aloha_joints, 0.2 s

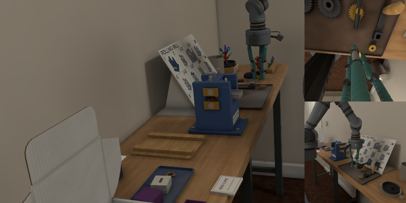R joints 79 -50 23 123 -10 39 -90, 359 -298 84, 1 0 -100, 78 -62 1, 26. Torso joints 744. Base. Camera 82 1393 511, 41 -87 -28, -91 -39 -12
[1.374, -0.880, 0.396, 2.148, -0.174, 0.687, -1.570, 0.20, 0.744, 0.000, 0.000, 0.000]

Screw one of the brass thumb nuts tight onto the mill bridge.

[1.317, -0.945, 0.272, 2.203, -0.203, 0.777, -1.602, 0.13, 0.744, 0.000, 0.000, 0.000]
